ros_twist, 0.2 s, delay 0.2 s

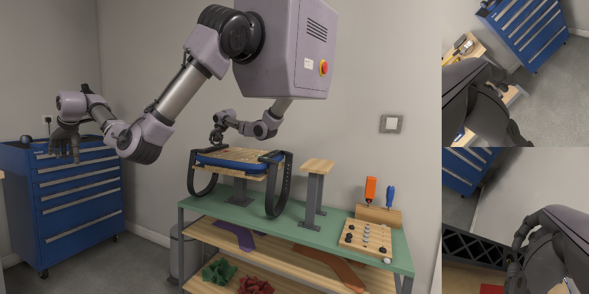R 661 -371 1019, 4 -12 -99, 99 -13 6, 8, tips 15 30 108, 22 63 110, 5 43 74, -11 40 66, -27 38 59. L 592 425 1066, 0 0 -100, -100 0 0, 96, tips 15 12 123, 26 -105 124, 5 -106 125, -16 -106 122, -40 -102 103. Base. Camera -382 654 1263, 69 -70 -17, -71 -70 2

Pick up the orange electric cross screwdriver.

right_twist: {linear: {x: 0.000, y: 0.000, z: 0.000}, angular: {x: 0.00, y: 0.00, z: 0.00}}
right_gripper: {position: 0.008}
right_thumb: {thumb_x: 0.000, thumb_y: 0.000, thumb_z: 0.000}
right_index: {index_x: 0.000, index_y: 0.000, index_z: 0.000}
right_middle: {middle_x: 0.000, middle_y: 0.000, middle_z: 0.000}
right_ring: {ring_x: 0.000, ring_y: 0.000, ring_z: 0.000}
right_little: {little_x: 0.000, little_y: 0.000, little_z: 0.000}
left_twist: {linear: {x: 0.000, y: 0.000, z: 0.000}, angular: {x: 0.00, y: 0.00, z: 0.00}}
left_gripper: {position: 0.096}
left_thumb: {thumb_x: 0.000, thumb_y: 0.000, thumb_z: 0.000}
left_index: {index_x: 0.000, index_y: 0.000, index_z: 0.000}
left_middle: {middle_x: 0.000, middle_y: 0.000, middle_z: 0.000}
left_ring: {ring_x: 0.000, ring_y: 0.000, ring_z: 0.000}
left_little: {little_x: 0.000, little_y: 0.000, little_z: 0.000}
cmd_vel: {linear: {x: 0.000, y: 0.000}, angular: {z: 0.00}}
